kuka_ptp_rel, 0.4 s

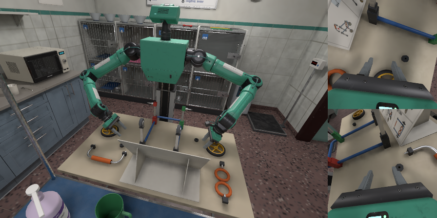R joints 36 54 -64 102 -79 49 -56, 490 -174 82, 0 73 -68, 98 -14 -15, 57. L joints 25 73 -51 106 -89 60 -62, 455 377 90, 2 -42 -91, -99 -12 4, 55. Torso joints 759. Base. Camera 1204 249 761, -84 -17 -52, -23 97 5

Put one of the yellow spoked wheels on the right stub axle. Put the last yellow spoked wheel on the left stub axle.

R: PTP_REL {A1 4.85, A2 4.19, A3 -4.32, A4 6.34, A5 -14.84, A6 6.34, A7 18.36}
L: PTP_REL {A1 0.06, A2 5.53, A3 -2.07, A4 6.16, A5 -14.18, A6 4.70, A7 12.40}
